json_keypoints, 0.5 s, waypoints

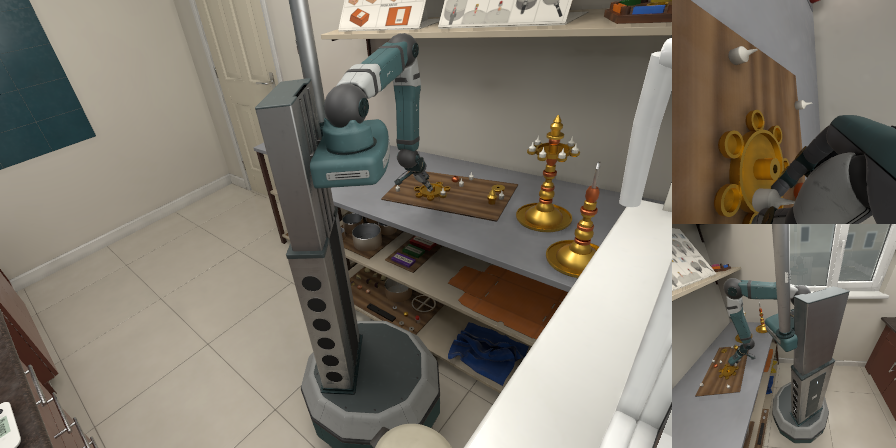R 273 430 71, 49 7 -87, -15 99 0, 6, tips 15 31 124, 16 60 126, 7 45 65. Base. Camera 244 -1036 865, -21 82 -53, 98 15 -15
{"arm": {"points": [213.8, 421.1, 174.5, 275.1, 417.1, 70.6, 271.1, 442.9, 70.6], "thumb": [15.1, 31.0, 124.4], "index": [15.8, 59.8, 125.6], "middle": [6.5, 44.6, 64.6]}, "base": [0.0, 0.0, 0.000]}

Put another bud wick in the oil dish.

{"arm": {"points": [214.1, 421.5, 141.5, 275.1, 420.3, 37.7, 272.1, 440.1, 37.7], "thumb": [15.1, 33.0, 124.4], "index": [15.8, 57.8, 125.6], "middle": [6.5, 44.0, 65.2]}, "base": [0.1, 0.0, 0.000]}
